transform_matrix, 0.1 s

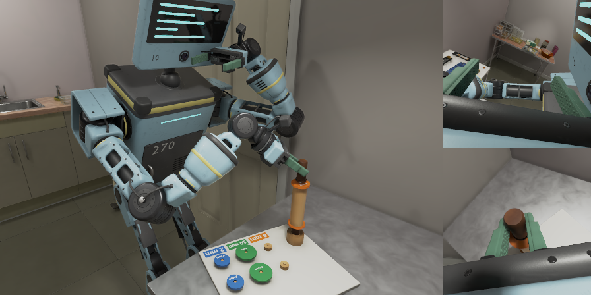R 585 92 258, 60 54 -59, 67 -74 0, 25. L 303 11 533, 15 -98 -14, -98 -17 13, 110. Base. Camera 915 -541 580, -67 65 -35, 70 71 -1
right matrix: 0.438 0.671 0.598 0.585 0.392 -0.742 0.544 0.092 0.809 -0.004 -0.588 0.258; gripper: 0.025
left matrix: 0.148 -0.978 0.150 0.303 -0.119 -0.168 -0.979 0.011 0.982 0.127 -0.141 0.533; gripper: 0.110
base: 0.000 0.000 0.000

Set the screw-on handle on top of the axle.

right matrix: 0.437 0.671 0.599 0.585 0.391 -0.742 0.545 0.092 0.810 -0.004 -0.587 0.256; gripper: 0.020
